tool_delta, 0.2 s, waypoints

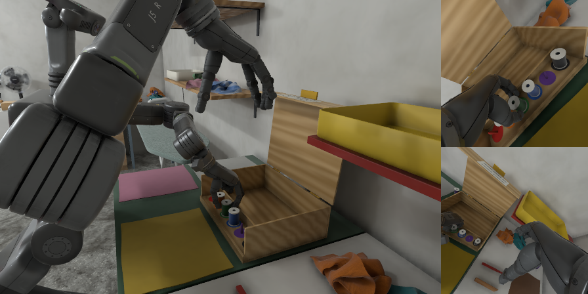R 20 84 492, 0 100 0, 93 0 37, 96, tips 15 -12 123, 21 106 124, 4 106 125, -13 107 122, -28 104 102. L 15 436 741, 0 100 0, -99 0 -11, 34, tips 14 -22 125, 24 -69 125, 6 -71 126, -10 -43 56, -22 -41 51. Base. Camera 492, 0 32 95, 100 1 0

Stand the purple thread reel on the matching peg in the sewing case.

R500500500 L500500500500500500501t500500500i500499500m500500500r500502506l501502505 B500500500
